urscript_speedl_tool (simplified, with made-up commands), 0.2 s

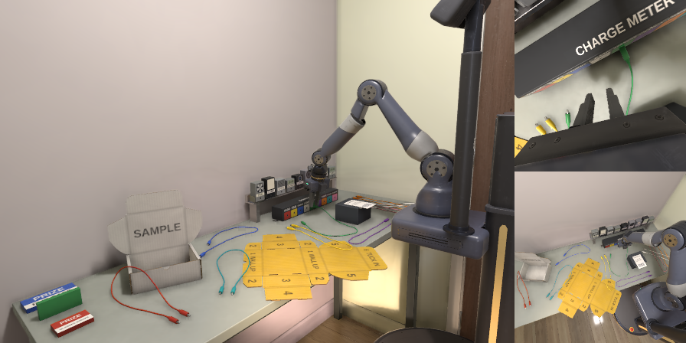R 237 485 1594, -12 98 18, 83 0 56, 25. Base. Camera 549, -1 20 98, 100 4 0

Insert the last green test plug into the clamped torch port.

speedl(in_tool([-0.102, -0.180, -0.030, -0.10, -0.03, 0.48]), a=5)
rq_move(197)
set_base([0.000, 0.000, 0.00])
